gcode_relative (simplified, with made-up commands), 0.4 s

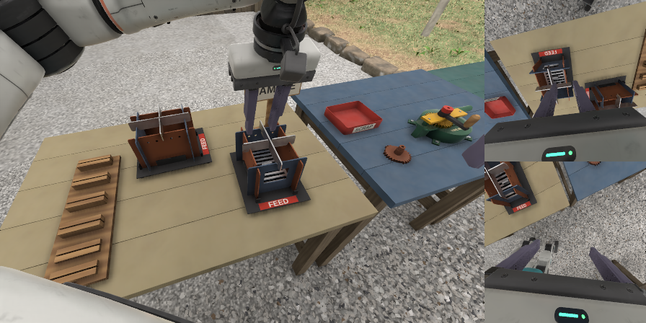R 394 -286 1170, 0 0 -100, 0 -100 0, 128. L 494 73 1082, 18 10 -98, -48 88 0, 40. Head 15 48. Camera 146 20 1354, 65 17 -74, 26 -97 0

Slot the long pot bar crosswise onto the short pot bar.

M2
